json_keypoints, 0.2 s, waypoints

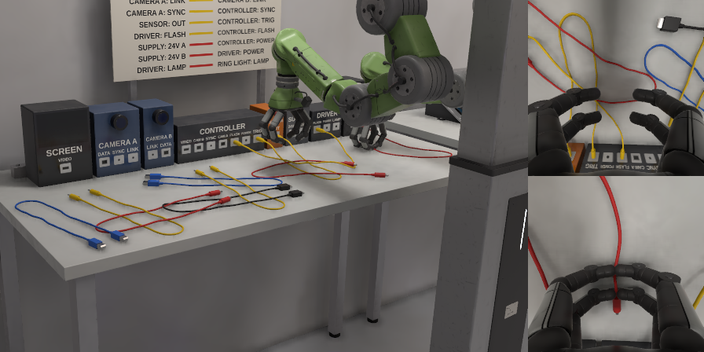R 482 -174 -3, 0 0 -100, -8 100 0, 0, tips 18 -7 130, 18 6 130, -18 8 129, -18 -8 129. L 427 195 85, 0 0 -100, 0 100 0, 40, tips 18 28 130, 18 -27 130, -18 -27 130, -18 27 130. Base. Camera -953 1305 551, 76 -57 -30, -60 -80 2
{"right": {"points": [481.7, -174.8, 117.3, 482.7, -184.4, -2.7, 481.0, -164.4, -2.6], "thumb": [18.0, -7.1, 130.4], "index": [18.4, 5.7, 130.4], "middle": [-18.4, 8.2, 129.3], "ring": [-18.4, -8.1, 129.3]}, "left": {"points": [427.1, 195.4, 204.7, 427.0, 224.9, 84.6, 426.8, 165.2, 84.8], "thumb": [18.4, 28.2, 130.3], "index": [18.4, -27.5, 130.4], "middle": [-18.4, -27.5, 130.4], "ring": [-18.4, 27.5, 130.4]}, "base": [0.0, 0.0, 0.000]}

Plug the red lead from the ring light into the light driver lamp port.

{"right": {"points": [481.8, -175.2, 117.7, 482.8, -185.0, -2.3, 481.0, -164.5, -2.2], "thumb": [18.2, 2.6, 123.6], "index": [18.4, -9.8, 119.8], "middle": [-18.4, -5.7, 120.8], "ring": [-18.4, 6.1, 120.5]}, "left": {"points": [427.2, 195.4, 204.7, 427.1, 224.9, 84.6, 426.9, 165.0, 84.8], "thumb": [18.4, 28.4, 130.0], "index": [18.4, -27.7, 130.4], "middle": [-18.4, -27.7, 130.4], "ring": [-18.4, 27.7, 130.4]}, "base": [0.0, -0.1, 0.000]}
